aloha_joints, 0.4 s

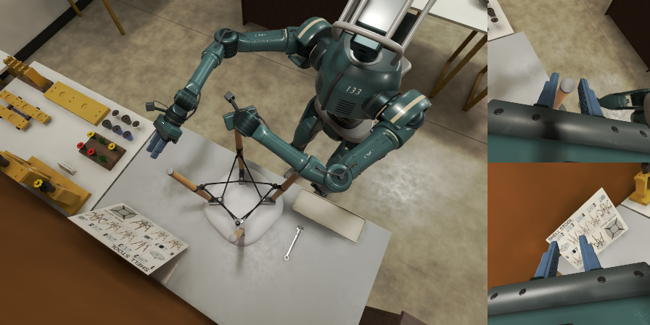R joints 97 35 -91 68 -120 37 60, 757 -203 1216, 88 18 -44, 2 -94 -35, 33. L joints 89 5 -72 76 -69 70 -37, 436 -170 1188, -20 -68 -70, -96 28 1, 33. Torso joints 475. Base. Camera 702 325 2003, -19 -36 -91, -81 59 -6
[1.546, 0.080, -1.254, 1.322, -1.211, 1.223, -0.639, 0.30, 1.688, 0.610, -1.585, 1.195, -2.086, 0.652, 1.055, 0.30, 0.475, 0.000, 0.000, 0.000]

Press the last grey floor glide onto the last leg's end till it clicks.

[1.602, 0.144, -1.146, 1.380, -1.124, 1.271, -0.620, 0.30, 1.670, 0.666, -1.566, 1.120, -2.015, 0.582, 1.123, 0.30, 0.473, 0.000, 0.000, 0.000]
